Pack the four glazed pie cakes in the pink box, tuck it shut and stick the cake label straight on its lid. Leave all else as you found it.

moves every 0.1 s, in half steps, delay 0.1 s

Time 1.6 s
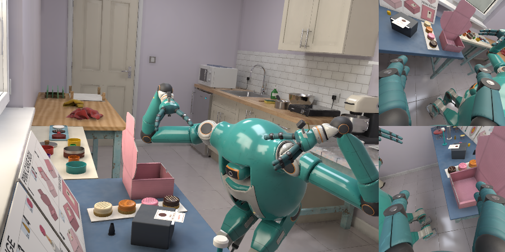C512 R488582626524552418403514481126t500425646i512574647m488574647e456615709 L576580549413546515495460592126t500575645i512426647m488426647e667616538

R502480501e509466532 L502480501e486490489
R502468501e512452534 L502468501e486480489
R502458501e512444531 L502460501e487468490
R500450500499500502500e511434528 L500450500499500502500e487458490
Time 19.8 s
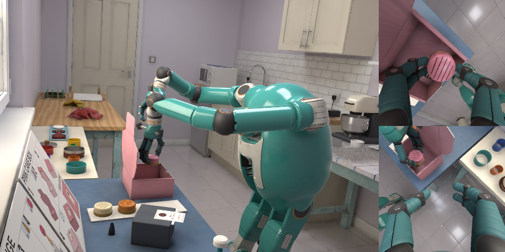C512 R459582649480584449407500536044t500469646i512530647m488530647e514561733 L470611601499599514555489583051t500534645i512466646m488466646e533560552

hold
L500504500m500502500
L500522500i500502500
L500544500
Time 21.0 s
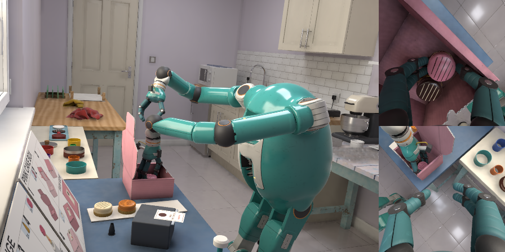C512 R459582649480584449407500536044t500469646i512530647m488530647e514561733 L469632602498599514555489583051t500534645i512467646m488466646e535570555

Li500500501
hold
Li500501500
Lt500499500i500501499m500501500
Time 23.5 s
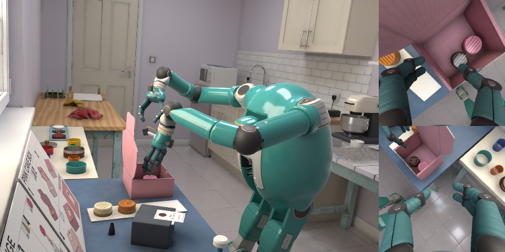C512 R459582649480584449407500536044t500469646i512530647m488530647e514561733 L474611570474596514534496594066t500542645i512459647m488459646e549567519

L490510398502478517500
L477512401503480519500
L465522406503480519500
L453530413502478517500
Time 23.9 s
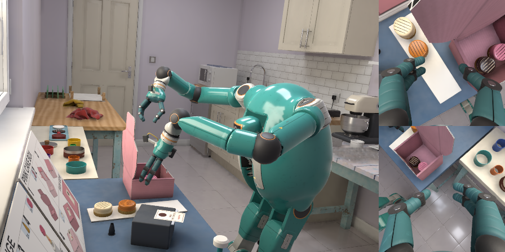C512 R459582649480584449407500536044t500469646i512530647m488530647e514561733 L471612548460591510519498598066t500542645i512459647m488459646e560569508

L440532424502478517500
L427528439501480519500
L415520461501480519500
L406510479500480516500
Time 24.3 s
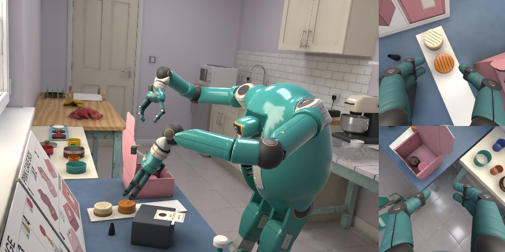C512 R459582649480584449407500536044t500469646i512530647m488530647e514561733 L458618531447585505504497600066t500542645i512459647m488459646e561573509

L415504492501484513500
L435500501499488510500
L464498503
L487498503499498504500
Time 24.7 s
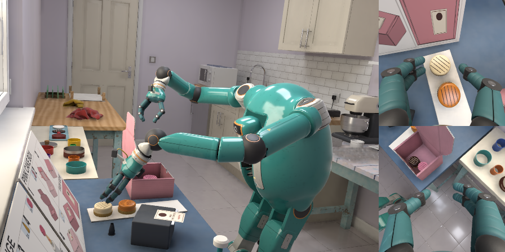C512 R459582649480584449407500536044t500469646i512530647m488530647e514561733 L440620528439579499492496600066t500542645i512459647m488459646e550573520

hold
hold
L502518501t500503500i500496500m500496500
L504538499
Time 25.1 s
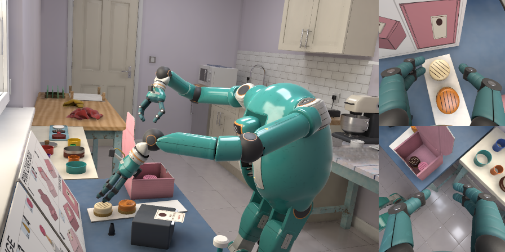C512 R459582649480584449407500536044t500469646i512530647m488530647e514561733 L438619528438578498491496600066t500542645i512459647m488459646e549572521

L502546499
L501538498
L500536500
L502534501501500498500
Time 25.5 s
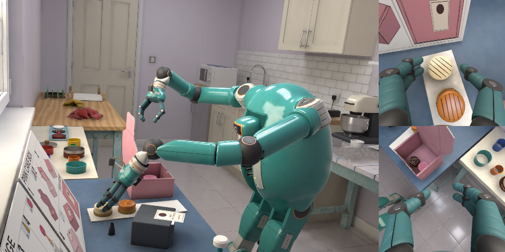C512 R459582649480584449407500536044t500469646i512530647m488530647e514561733 L439628527438578498491496600072t500545645i512456647m488456646e550576523

L502520501
L501506498
hold
hold
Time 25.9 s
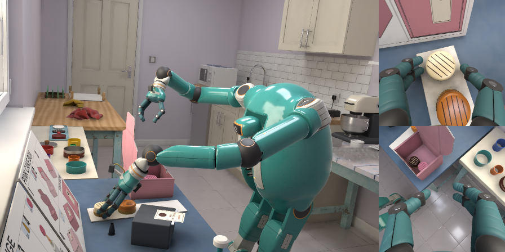C512 R459582649480584449407500536044t500469646i512530647m488530647e514561733 L439632527438579498491496600072t500545645i512456647m488456646e549578524

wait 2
Lt500491500i500508500m500509500
Lt500498500i500502500m500502500
Lt500496500i500503500m500503500
Lt500495500i500505500m500505500
Lt500495500
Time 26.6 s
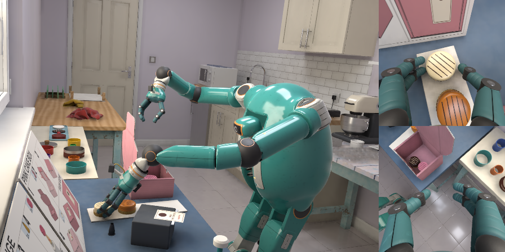C512 R459582649480584449407500536044t500469646i512530647m488530647e514561733 L439632527438579498491496600064t500541645i512459647m488460646e549578524

Lt500495500i500505500
Lt500498500i500502500m500501500
Lt500497500i500502500m500502500
L500482500t500496500i500503500m500503500
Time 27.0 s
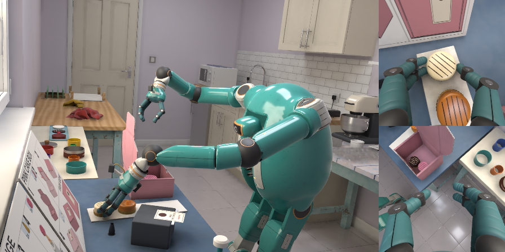C512 R459582649480584449407500536044t500469646i512530647m488530647e514561733 L439632527438579498491496600055t500536646i512464647m488464646e549578524

L500452500
L501422502m500503500
L510406511500502500500i500503499m500503500e509468473
L518398519502504501500
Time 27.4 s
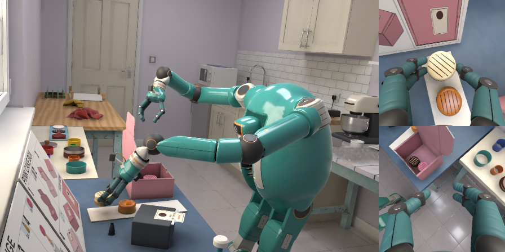C512 R459582649480584449407500536044t500469646i512530647m488530647e514561733 L440620528438579498491496600054t500535646i512464647m488465646e550574521

L526400526502504501500t500497499
L533404530500504500500
L535404532500504500500
L538406537501504498500
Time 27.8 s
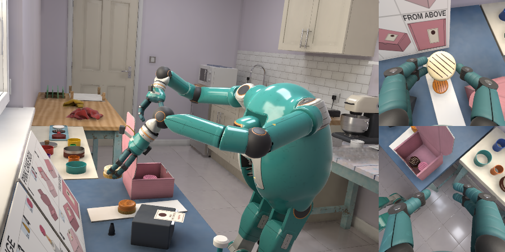C512 R459582649480584449407500536044t500469646i512530647m488530647e514561733 L446599534438578500494496600053t500535645i512465646m488465647e553566514

L541412540501506498500
L547420548500506500500
L555432558502506501500
L561454568502506499500
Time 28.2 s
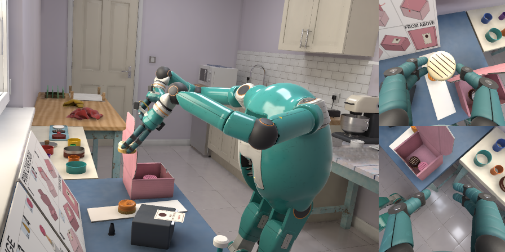C512 R459582649480584449407500536044t500469646i512530647m488530647e514561733 L456580543438578502498496600052t500535645i512465646m488465647e555558510

L562480579501506498500
L550506586501506498500
L532534591501506498500e482528522
L512556588500506500500
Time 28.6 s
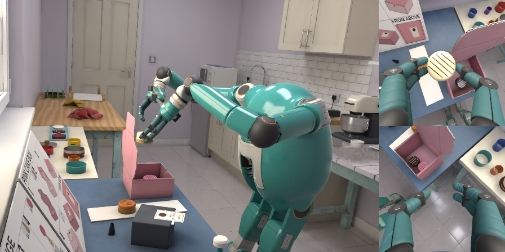C512 R459582649480584449407500536044t500469646i512530647m488530647e514561733 L468578560438578505502496600052t500535645i512465646m488466647e556556509

L492568583500506500500
L480572575500506500500
L475574572501506498500
L471574571502506501500
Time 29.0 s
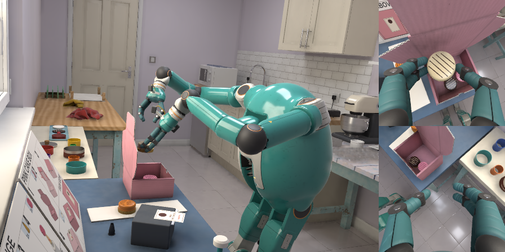C512 R459582649480584449407500536044t500469646i512530647m488530647e514561733 L466593578439579507506496600052t500535645i512465646m488466647e550565517

L465574567500506500500
L468568560500504500500
L471554548500504500500t500497500m500503500
L480536530
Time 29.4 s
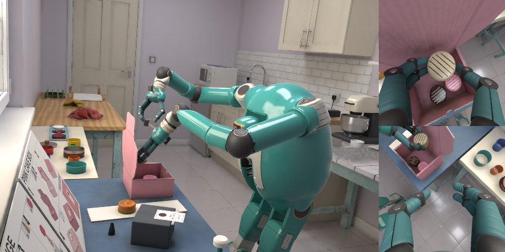C512 R459582649480584449407500536044t500469646i512530647m488530647e514561733 L459608591440579510510495599052t500534645i512465646m488466647e544572529

L491514512
L499502502i500503500
Li500502501
Lt500498500m500502500
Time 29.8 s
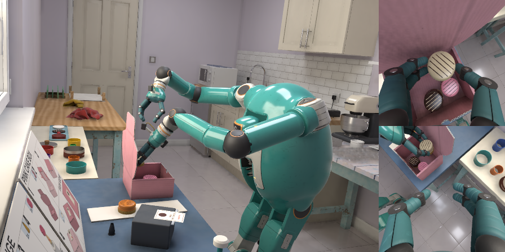C512 R459582649480584449407500536044t500469646i512530647m488530647e514561733 L457611594440579510511495599051t500534645i512466646m488466647e543574533

L500512500499500502500t500499500i500501500m500501500
L500534500
L502554501
L500562500t500499500
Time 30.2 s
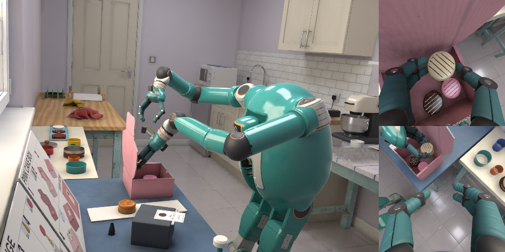C512 R459582649480584449407500536044t500469646i512530647m488530647e514561733 L457616594439579510511496599051t500534646i512466647m488466647e543576533

L500562500
L502560501
L502550501
L502538499
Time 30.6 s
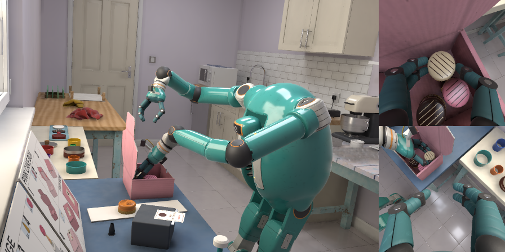C512 R459582649480584449407500536044t500469646i512530647m488530647e514561733 L457629594439579510511496599051t500535646i512466647m488466647e545582535

L501522498m500500499
L500510500
hold
Lm500501500
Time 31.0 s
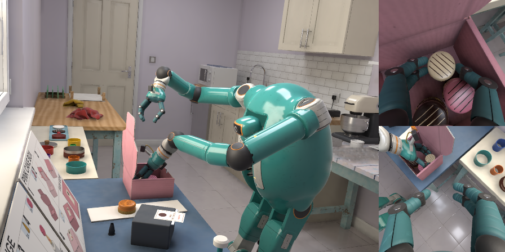C512 R459582649480584449407500536044t500469646i512530647m488530647e514561733 L457633594439579510511496599052t500535646i512466647m488466646e546585536

hold
Lt500499500m500501500
Lt500501500i500501500m500500499
Lt500502500i500498500m500498500
Lt500503500i500497500m500497500
Lt500504500i500495500m500495500
Lt500506500i500494500m500495500
Li500496500
hold
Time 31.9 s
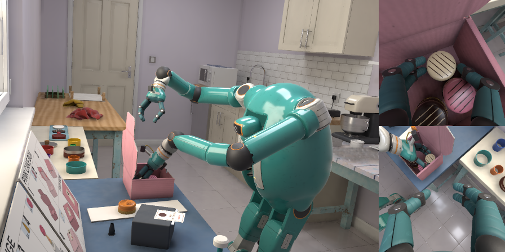C512 R459582649480584449407500536044t500469646i512530647m488530647e514561733 L457633594439579510511496599062t500540646i512460647m488461646e546585536

hold
hold
L500484500m500499501
L500456500
L498428499
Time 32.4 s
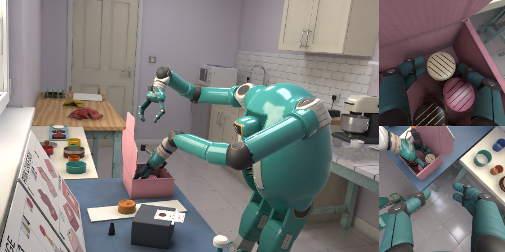C512 R459582649480584449407500536044t500469646i512530647m488530647e514561733 L457631594439579510511495599066t500542646i512459647m488459646e546584535

L501410498e488462491
L513418483499502496500
L533444455498504491500
L543472431496506491500
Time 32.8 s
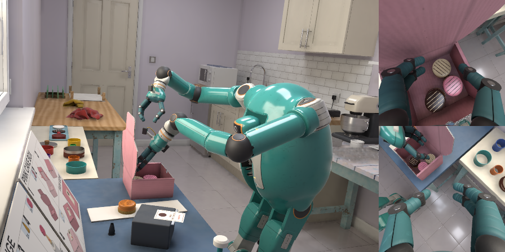C512 R459582649480584449407500536044t500469646i512530647m488530647e514561733 L459614592440580510512496599066t500542646i512459647m488459647e544576532

L545486417496510491500
L541494408497510489500
L536498404497510487500
L524498403495510486500
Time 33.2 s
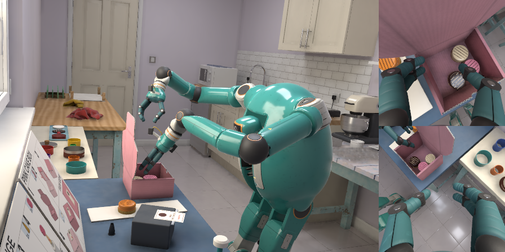C512 R459582649480584449407500536044t500469646i512530647m488530647e514561733 L469611573447584512518498598066t500542646i512459647m488459647e553572517

L510498401495510488500
L493502401495510488500
L476504403495510486500
L462512411495510486500
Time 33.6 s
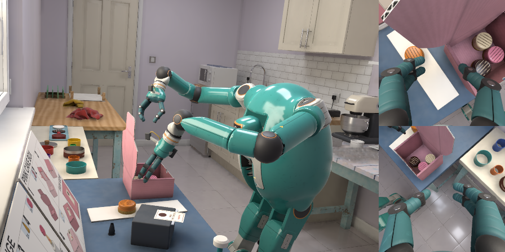C512 R459582649480584449407500536044t500469646i512530647m488530647e514561733 L470611552456589512525499597066t500542646i512459647m488459647e560567508

L450528423495512488500
L450538441496510491500
L453536460496508493500
L466526479495504495500
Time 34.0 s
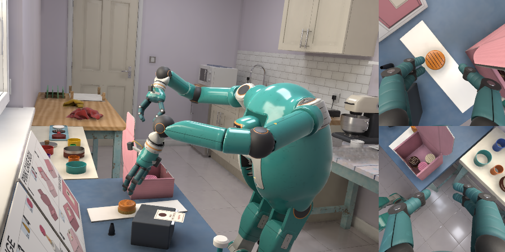C512 R459582649480584449407500536044t500469646i512530647m488530647e514561733 L460617537465593514533499594066t500542646i512459647m488459647e555566512

L486512492
hold
L501500498
hold
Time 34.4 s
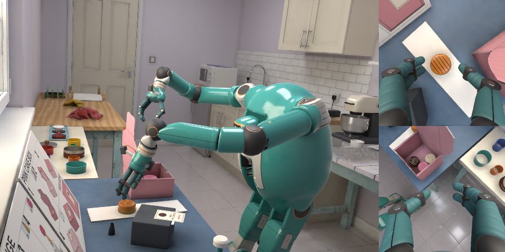C512 R459582649480584449407500536044t500469646i512530647m488530647e514561733 L457619535466593513534499594066t500542646i512459647m488459647e550566517

L500510500t500504500i500496500m500497500
L500524500
L500536500500502500500t500503500
L500540500
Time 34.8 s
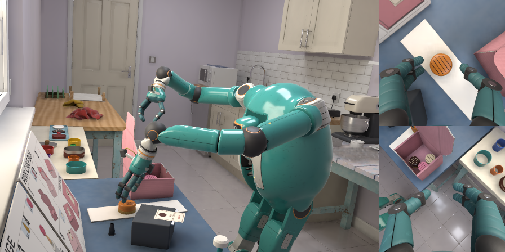C512 R459582649480584449407500536044t500469646i512530647m488530647e514561733 L457623535466593512534500594071t500545646i512456647m488456647e550567518

L500538500
L502536501
L500526500
L500512500
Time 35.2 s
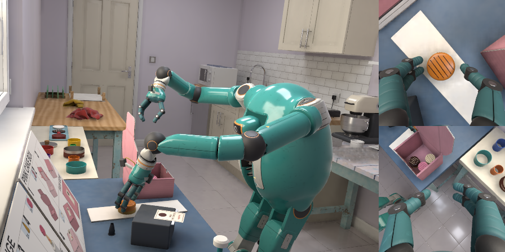C512 R459582649480584449407500536044t500469646i512530647m488530647e514561733 L457631535466593513535500594072t500546646i512456647m488456647e551571519

hold
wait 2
Lt500492500i500508500m500508500
Lt500498500i500502500m500501500
Lt500497500i500503500m500503500
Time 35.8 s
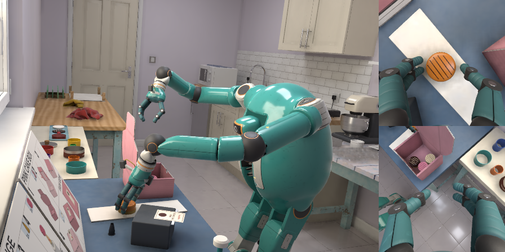C512 R459582649480584449407500536044t500469646i512530647m488530647e514561733 L457632535466593513535500594070t500544646i512457647m488457647e550571519

Lt500495500i500505500m500505500
Lt500495500m500505500
Lt500495500i500505500m500505500
Li500502500m500502500
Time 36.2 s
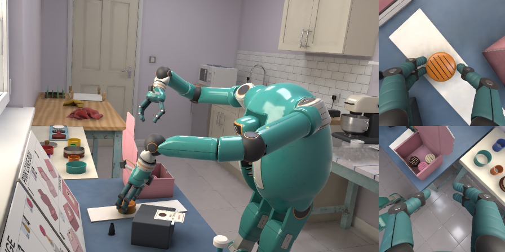C512 R459582649480584449407500536044t500469646i512530647m488530647e514561733 L457632535466593513535500594057t500538646i512463647m488463647e551571519

Lt500496499i500503499m500503499
L500484500t500496499m500504499
L500454500
L507432504500494500500i500503500
L522430510500484500500e518478472
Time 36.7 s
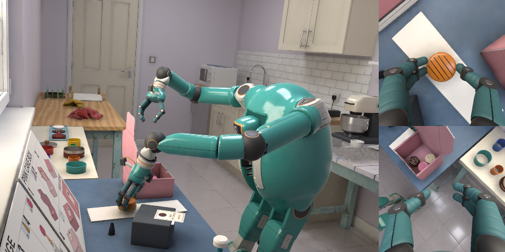C512 R459582649480584449407500536044t500469646i512530647m488530647e514561733 L457627535466593513535500594054t500536645i512465646m488465646e551569518

L533444515502476501500
L538462520502470501500
L536478526501466498500
L532482529501464498500
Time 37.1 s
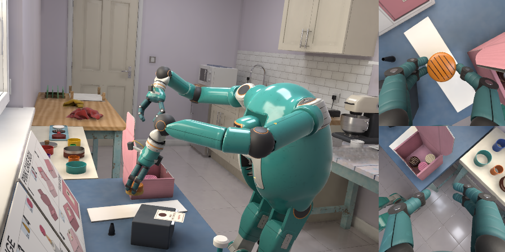C512 R459582649480584449407500536044t500469646i512530647m488530647e514561733 L463615538464593507519499598053t500536645i512466646m488465646e555565512

L525482531500464500500
L522486535500464500500
L519490538501466498500
L514492539501466498500
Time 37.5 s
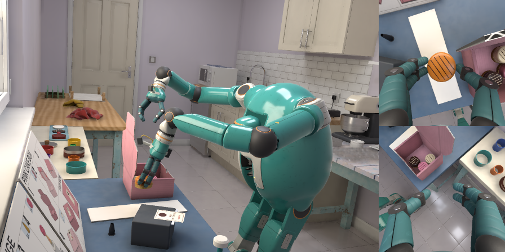C512 R459582649480584449407500536044t500469646i512530647m488530647e514561733 L469612544464593497492500600052t500535645i512466646m488466646e556564511

L510492540500464500500
L509494544500464500500
L505494543501464498500
L503496544501466498500
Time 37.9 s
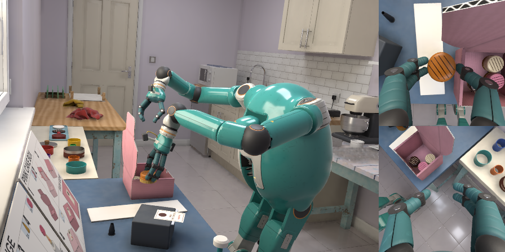C512 R459582649480584449407500536044t500469646i512530647m488530647e514561733 L472610553466593488466500594052t500535645i512466646m488466646e552564515

L498496545500466500500
L496496545500464500500
L493496544500464500500
L491498543498464499500
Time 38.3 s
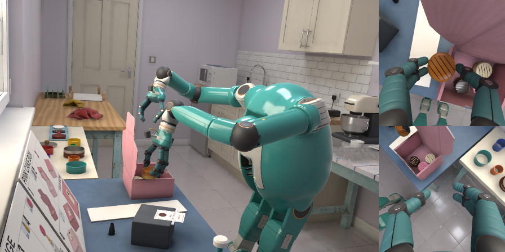C512 R459582649480584449407500536044t500469646i512530647m488530647e514561733 L472609562471594480442500582052t500535645i512466646m488466646e545564525

L487502542500466500500
L482502543500466500500t500496500i500502500
L479504540500464500500
L473504540499464502500t500497500m500503500
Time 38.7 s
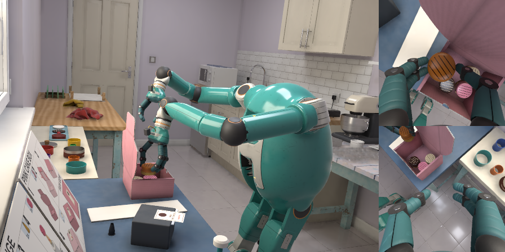C512 R459582649480584449407500536044t500469646i512530647m488530647e514561733 L470610571478594473423500564051t500535645i512466646m488466646e538564538

L472504534499470502500t500498500m500502500
L476504527500476500500t500499500
L483504516500484500500i500501500m500501500
L492502506
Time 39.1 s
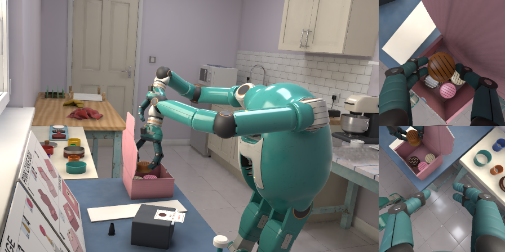C512 R459582649480584449407500536044t500469646i512530647m488530647e514561733 L464611578485594469410500544051t500535646i512466647m488466646e533562553

Lt500499500
hold
hold
L500522500
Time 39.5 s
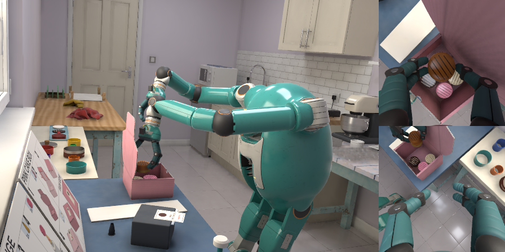C512 R459582649480584449407500536044t500469646i512530647m488530647e514561733 L463611579486594468409500541051t500535646i512466647m488466647e533561555

L500546500
L500560500
L500562500i500501500
L500560500i500501500
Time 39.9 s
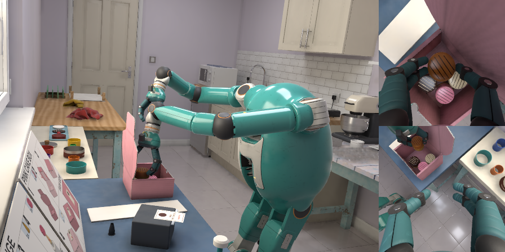C512 R459582649480584449407500536044t500469646i512530647m488530647e514561733 L463619579486594468409500541051t500535646i512466647m488466647e534565556

L501556498i500501500
L501542498
L502528501
L500514500
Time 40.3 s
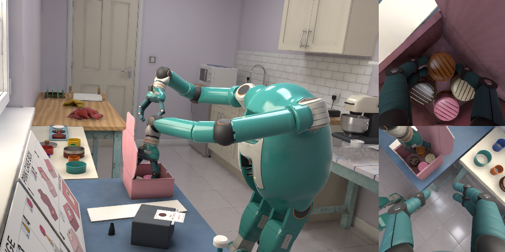C512 R459582649480584449407500536044t500469646i512530647m488530647e514561733 L463630579486594468409500541052t500535646i512466647m488466647e535570558

L500506500
L500500500
hold
Lt500500499i500501500m500501500
Lt500500499i500501500m500501500
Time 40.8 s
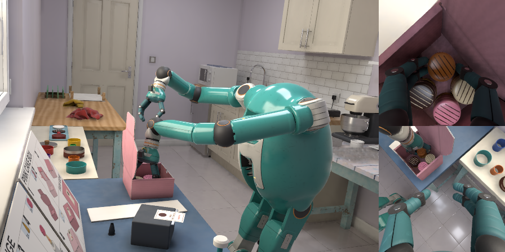C512 R459582649480584449407500536044t500469646i512530647m488530647e514561733 L463633579486594468409500541052t500535646i512466647m488466647e535571558

Lt500501500i500499500m500499500
Lt500502501i500497500m500497500
Lt500503501i500496500m500496500
Lt500504500i500495500m500495500
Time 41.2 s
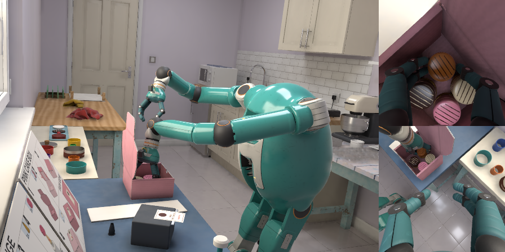C512 R459582649480584449407500536044t500469646i512530647m488530647e514561733 L463633579486594468409500541054t500537646i512465647m488465647e535571558

Lt500505500i500495500m500495500
hold
hold
hold
L500496500
